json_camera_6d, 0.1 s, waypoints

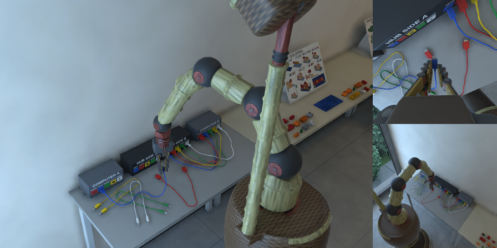R -112 214 1912, -2 79 61, 98 -11 18, 15. Base. Camera 1423, 3 -79 -61
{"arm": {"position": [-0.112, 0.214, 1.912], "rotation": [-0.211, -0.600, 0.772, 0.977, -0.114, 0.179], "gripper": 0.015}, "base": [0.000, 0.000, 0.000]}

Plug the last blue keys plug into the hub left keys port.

{"arm": {"position": [-0.162, 0.217, 1.914], "rotation": [-0.432, -0.563, 0.704, 0.901, -0.245, 0.358], "gripper": 0.008}, "base": [0.000, 0.000, 0.000]}
